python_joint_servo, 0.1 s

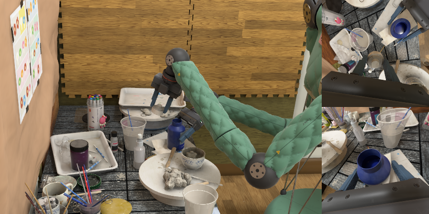R joints -11 -2 7 121 32 -63 142, 634 -212 512, 73 39 -56, 47 -88 0, 90. L joints 37 3 -46 103 23 -109 115, 713 -146 669, 27 -13 -95, -82 48 -30, 46. Torso joints 485. Camera 900 1420 1365, -11 -91 -41, -99 10 4
right.servo_j([-0.198, -0.029, 0.124, 2.118, 0.565, -1.105, 2.485])
right.gripper.move(0.090)
left.servo_j([0.642, 0.047, -0.805, 1.805, 0.404, -1.907, 1.999])
left.gripper.move(0.046)
torso.move(0.485)

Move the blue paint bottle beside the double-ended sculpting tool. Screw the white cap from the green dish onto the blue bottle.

right.servo_j([-0.238, -0.021, 0.132, 2.083, 0.727, -0.936, 2.375])
left.servo_j([0.670, 0.006, -0.867, 1.782, 0.482, -2.005, 2.096])
left.gripper.move(0.037)
